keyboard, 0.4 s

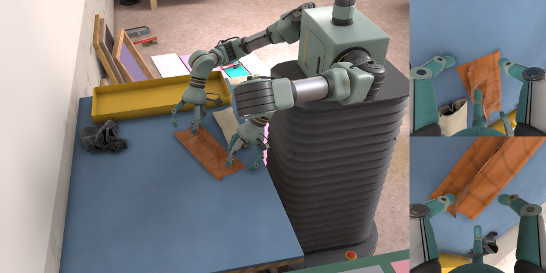R -107 920 1222, -24 86 -45, -59 -49 -64, 86, tips 0 -54 145, 43 25 147, -43 25 147. L 57 925 1033, -45 87 -19, -53 -43 -73, 87, tips 0 50 147, 48 -26 146, -43 -25 147. Base. Camera 961, -3 62 78, 100 5 0

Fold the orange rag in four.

R> d2 r1 w1 z8 thumb 0 2 2 L> d3 r1 w3 z3 index -3 1 1
